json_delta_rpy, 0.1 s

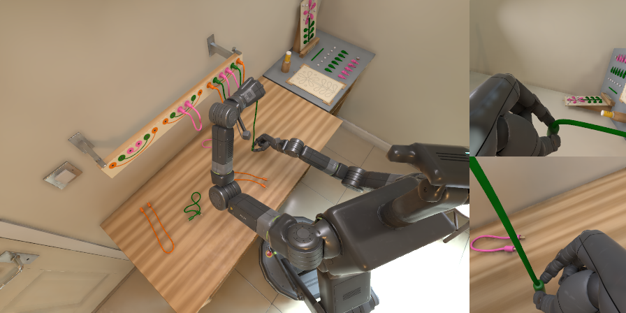R 537 136 73, 12 74 -66, 99 -17 -1, 3, tips 15 33 124, 16 59 126, 6 44 73, -10 40 64, -21 40 58. L 562 148 455, 71 -33 -63, 0 89 -46, 2, tips 13 -35 125, 16 -58 126, 7 -44 64, -10 -43 56, -22 -42 52. Base. Camera -4 420 1100, 45 -15 -88, -35 -94 -2

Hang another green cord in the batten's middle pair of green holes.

{"right": {"grip": 0.06, "thumb": {"thumb_x": -0.1, "thumb_y": -2.1, "thumb_z": 0.1}, "index": {"index_x": -0.6, "index_y": 1.0, "index_z": 0.0}}, "left": {"grip": 0.00}}
